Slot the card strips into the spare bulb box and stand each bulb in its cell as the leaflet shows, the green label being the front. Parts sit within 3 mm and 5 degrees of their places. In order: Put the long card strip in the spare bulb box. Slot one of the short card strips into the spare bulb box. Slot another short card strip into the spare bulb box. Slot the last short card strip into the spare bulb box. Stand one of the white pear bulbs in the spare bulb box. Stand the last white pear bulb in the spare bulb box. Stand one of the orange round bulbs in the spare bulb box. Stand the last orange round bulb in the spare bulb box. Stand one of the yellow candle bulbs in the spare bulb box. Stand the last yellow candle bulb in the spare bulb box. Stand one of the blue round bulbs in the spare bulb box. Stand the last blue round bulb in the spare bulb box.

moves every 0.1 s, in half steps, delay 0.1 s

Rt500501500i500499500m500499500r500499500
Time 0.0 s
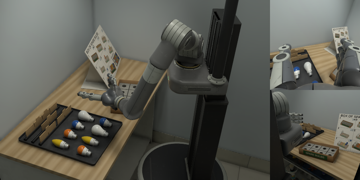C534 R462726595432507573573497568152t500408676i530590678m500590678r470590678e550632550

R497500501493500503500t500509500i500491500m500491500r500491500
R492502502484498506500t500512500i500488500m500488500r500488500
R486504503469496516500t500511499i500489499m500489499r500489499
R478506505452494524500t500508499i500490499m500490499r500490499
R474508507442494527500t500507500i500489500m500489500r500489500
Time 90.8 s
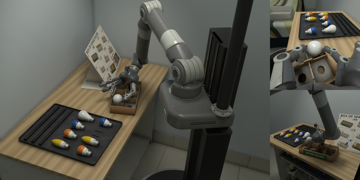C534 R488765635457548424413501550058t500459676i530624657m500540678r470624658e528642644

R489454495505508492500t500499500
R478452486508514484500
R465460477510522473500e460424425
R455472474514528466500
R447478471517532463500
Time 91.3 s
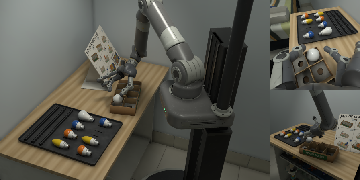C534 R482754631455561434423511563059t500458676i530624657m500540678r470625657e521623627

R446484470518532461500
R444488469518532461500
R444492469517532463500
R444496469517530463500
R446500470518528464500
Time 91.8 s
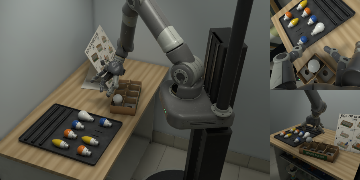C534 R466751624465584458453523585059t500458676i530624657m500540678r470625657e509610598

R443504471517528466500
R444508469517528466500
R443512471517528463500
R441516469517530463500
R440520471518530461500
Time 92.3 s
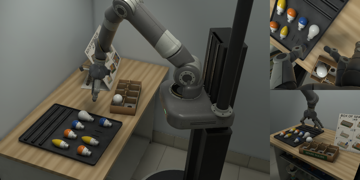C534 R451753616488597479487520597059t500458676i530624657m500540678r470625657e495615571

R441524469519532460500e432586399
R445528472519530462500
R448528474517528463500
R461524482514524471500
R474518488509516482500
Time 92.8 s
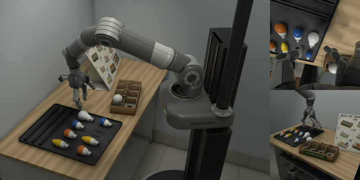C534 R437759609520598494521502598059t500458676i530624657m500540678r470625657e480640552

R488510492504508490500
hold
hold
hold
R502512501
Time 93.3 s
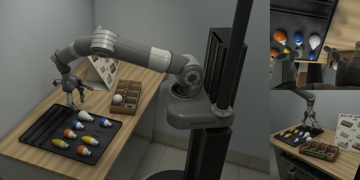C534 R434761607526597495527498596059t500458676i530624657m500540678r470625657e478644552

R502526501
R504542500
R508550498
R508548498
R508536498
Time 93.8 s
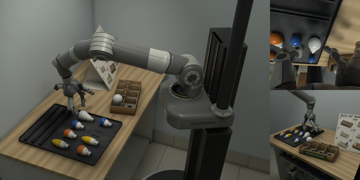C534 R436771607526597495527498596059t500458676i530624657m500540678r470625657e476650553

R507526497
R506518499
hold
R500502500
hold
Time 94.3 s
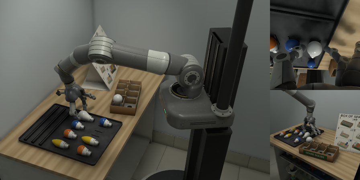C534 R437777607525597495527498596059t500458676i530624657m500540678r470625657e475652553

hold
Rt500504500m500496500
Rt500510500
Rt500505500m500495500
Rt500505500m500495500
Rt500499500m500500501
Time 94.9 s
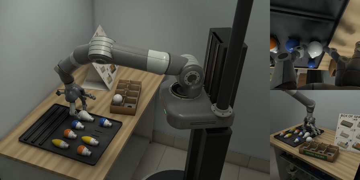C534 R437777607525597495527498596050t500463676i530624657m500536678r470625657e475652553

Rt500503499i500499501m500496499r500499501
Rt500506499i500495505m500492498r500495505
Rt500509498i500493506m500488497r500493506
Ri500493506r500493506
Ri500492506m500488498r500492506
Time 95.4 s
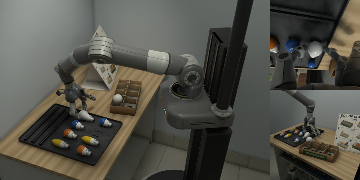C534 R437777607525597495527498596047t500464675i530618662m500535678r470619662e475652553

Ri500492506r500492506
Ri500492506r500492506
Ri500492505r500492505
R500498500i500492505r500492505
R500488500r500493504
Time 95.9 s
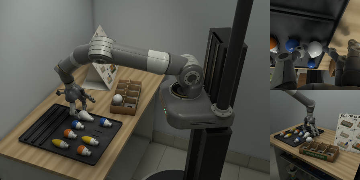C534 R437776607525597495527498596047t500464675i530607671m500535678r470607670e475652553

R502476501500498500500i500493504r500493504
R511458502498494506500
R522444507494488513500r500495502
R539440513490480522500
R554442520491474530500i500498501r500496501e556390524
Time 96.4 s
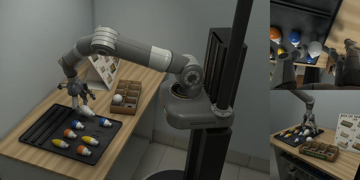C534 R441765609516599493517504598047t500464675i530600674m500535678r470598675e481636554

R563442521488470533500r500496502e563392535
R567444521486468536500e572396558
R571448526485468538500
R574448529486466536500
R573452527486466536500
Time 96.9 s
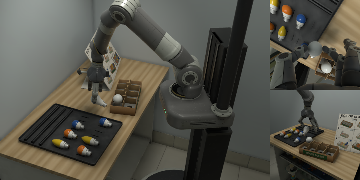C534 R460749615484597482482515597047t500464675i530599675m500535678r470595676e503607572

R569458525486468536500
R569462525486470536500
R568466527486470534500
R568472527486468534500
R568480527485468535500
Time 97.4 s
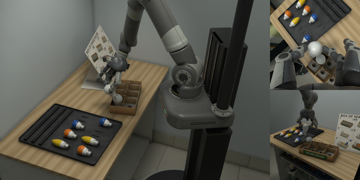C534 R479739622460584463448513585047t500464675i530599675m500535678r470594677e522599594

R568486527485468535500
R568492527485466535500
R567502529483466537500
R564512527483466537500
R562520525483466537500
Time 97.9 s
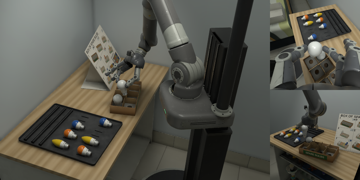C534 R497737628450561439422499562047t500464675i530599675m500535678r470594677e532609620

R549522520485472531500
R534518514490482520500
R517512506494490510500
hold
R502502501
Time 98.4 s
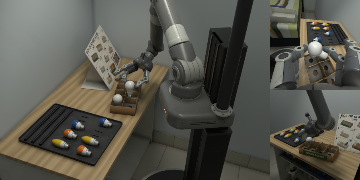C534 R505740631451547427414488550047t500464675i530599675m500535678r470594677e538620635

hold
R500500500
R500506500
R500516500
R500532500
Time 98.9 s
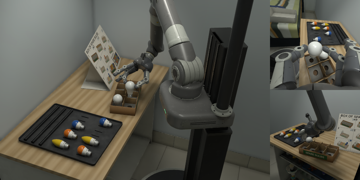C534 R505742631451548427414489550047t500464675i530599675m500535678r470594677e537622636

R500544500
R500550500e483540523
R500552500
R498548499
R501540498
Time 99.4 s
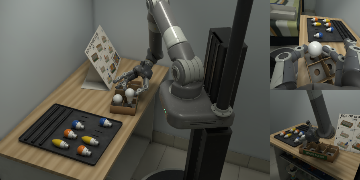C534 R505756631451547426414489550047t500464675i530599675m500535678r470594677e534633642

R503532499
R500524500
R500522500
R500522500
R500518500
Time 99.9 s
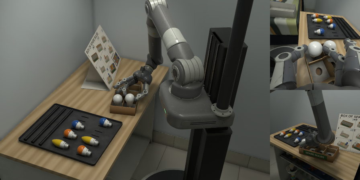C534 R505763631451547427414489550047t500464675i530599675m500535678r470594677e534639645

R500512500
R500506500
R500502500
hold
hold
R501500498500498500500t500505499i500499500m500492498
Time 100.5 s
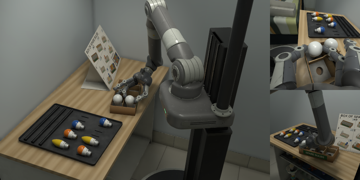C534 R505765631451548427414489550047t500464675i530599675m500535678r470594677e533640646

Rt500502500m500498500
Rt500499500i500501500m500501500
Rt500498500i500501500m500502500
Rt500496500m500503500
Rt500496500m500503500
Ri500501499r500502499
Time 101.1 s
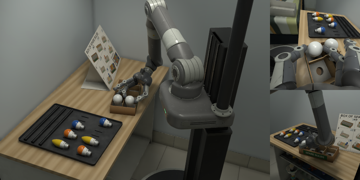C534 R505765631452547426414489549052t500462676i530599675m500538678r470594677e533640646

Ri500513492r500516491
Rt500498500i500515491r500522487
Ri500516490r500523485
Ri500513490
Ri500510492r500510493
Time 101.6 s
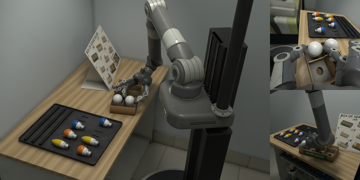C534 R505765631452547426414489549057t500459676i530615665m500539678r470617663e533640646

Ri500505496r500506495
R500498500t500503500i500507494m500497500
R500486500i500504496m500495499r500501499
R497472498501502498500i500503497m500497500r500501499
R489454495502506494500t500502500i500501499m500496499r500500501
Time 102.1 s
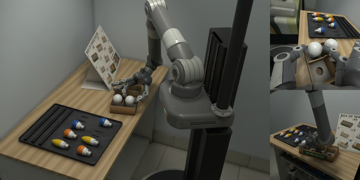C534 R505763631452548427414489550052t500461676i530623658m500536678r470624658e533637645

R475440491502510489500t500505499i500496504m500492498r500495504
R454436483503518481500t500501500i500501499m500501500r500501500
R437438476505524474500i500501499m500502501
R424442470506528468500r500505496e451418391
R420450465505532465500r500504496e457422382
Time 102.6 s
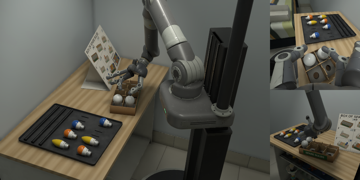C534 R493747627450559437423502563048t500463675i530624658m500535678r470622659e525616623

R418462462505534465500m500501500r500502498e481430393
R421472464508532465500e491440399
R422480462508532465500
R423488458507532467500
R423496458507532467500
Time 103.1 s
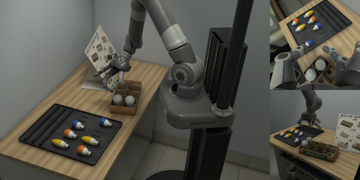C534 R471739617456579456451520585050t500463675i530625657m500536678r470625657e519601595

R426502460507532467500
R428508456507530467500
R431516456507530467500
R431520456507532467500
R431524451508534465500
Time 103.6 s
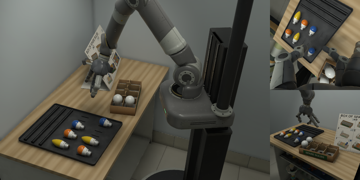C534 R451741606474592472486526596050t500463676i530625657m500536678r470625657e508604573

R432530450509534463500
R434534448508534462500
R435538449508536462500
R439540447508536462500
R444540447508534462500
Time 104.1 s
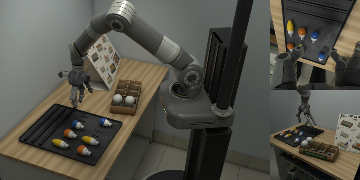C534 R433750592502598482527516595050t500463676i530625657m500536678r470625657e489624551

R448540448508534462500
R454542449507536464500
R461538454505534465500
R468532461506530468500
R479524470503522476500
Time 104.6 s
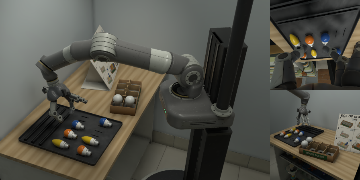C534 R421761578532593484559493580050t500463676i530625657m500536678r470625657e475654548

R489516481500514486500
R495506492499508494500
R498502499
hold
hold
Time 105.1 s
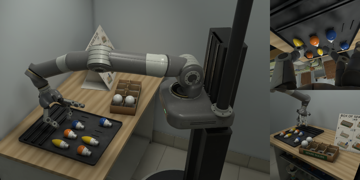C534 R418764574539590482566486574050t500463676i530625657m500536678r470625657e473660550

hold
hold
hold
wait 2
R504512500
R507526500
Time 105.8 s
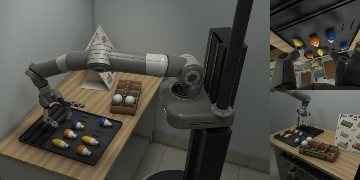C534 R418764574539590482566487574050t500463676i530625657m500536678r470625657e473660550

R510540495
R512548493
R513546494
R513538494e501518484
R510526495
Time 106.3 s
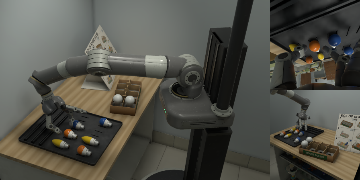C534 R421776573539590481566486574050t500463676i530625657m500536678r470625657e472666548

R508516495
hold
R502502501
R500500500
hold
Rt500503500m500496500
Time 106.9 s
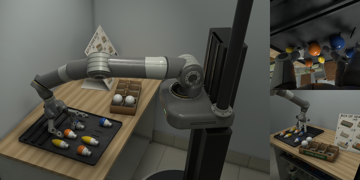C534 R423779572539590482566487574050t500463676i530625657m500536678r470625657e472667547

Rm500498500
Ri500498502m500495499r500498502
Rt500502500i500500499m500497500r500499500
Rt500504500i500500499m500495500r500499500
Rt500504500i500501499r500501499
Rt500504500m500496500
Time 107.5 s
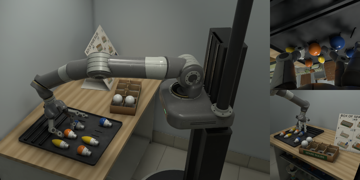C534 R423779572539590482566487574041t500467676i530624657m500531678r470623658e472667547

Rt500501500i500500501m500496499r500500501
Rt500504499i500495505m500492498r500494505
Rt500506498i500493506m500488496r500493506
Ri500492507r500493506
Rt500508498i500492506m500488497r500492506
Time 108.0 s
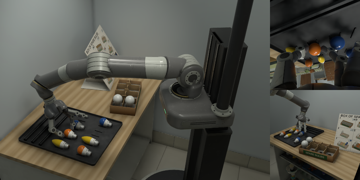C534 R423779572539590482566487574038t500467676i530620661m500529678r470620661e472667547

Ri500492506r500492506
Ri500492506r500492506
Ri500492505r500492505
R500498500i500493505r500492505
R500490500i500496503r500493504
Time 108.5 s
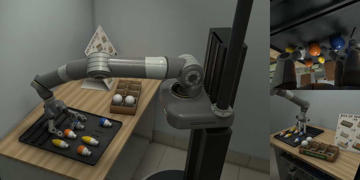C534 R423779572539590482566487574038t500468676i530608670m500529678r470608670e472667547

R502478501500498500500i500496502r500493504
R507462507501494506500i500501499r500494503
R514450516500490512500
R528444530501484520500r500496502
R542446546503478528500r500496502
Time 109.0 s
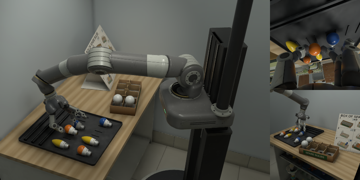C534 R425770575534593484562491578038t500468676i530602674m500529678r470599674e477652543

R551448554502470534500
R557450563502466534500
R560450569502464534500
R562452570502464534500
R563454571499464531500
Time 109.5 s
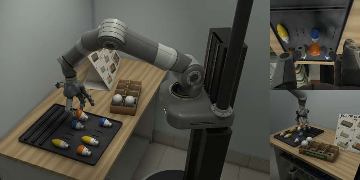C534 R440756592505599491535507593038t500468676i530603674m500529678r470596676e492620547

R563458571497462527500
R560462574494462527500
R558464573493462526500
R557470570490462522500
R555476566487464520500
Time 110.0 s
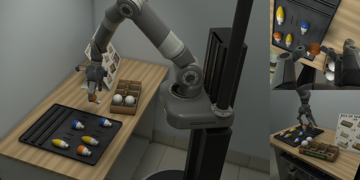C534 R456745612482597484496516599038t500468676i530603674m500529678r470596676e509603574

R551480566487464520500e523498579
R551482566484464521500e513510577
R551488566481462519500e509522589
R552494567478462519500e509532601
R552498567477462521500
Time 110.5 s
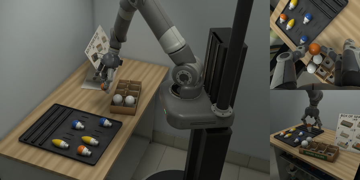C534 R471740629473588462458525587038t500468676i530603674m500529678r470596676e514606598

R549504565475462520500
R547512563473462520500
R544520561470464521500
R541522555471468519500
R530518538479476515500
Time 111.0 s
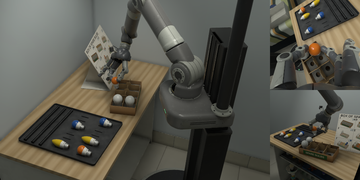C534 R484742646476569432425531559038t500468676i530603674m500529678r470596676e520625629

R517514522487484509500
R508508510495492504500
hold
R500500500
hold
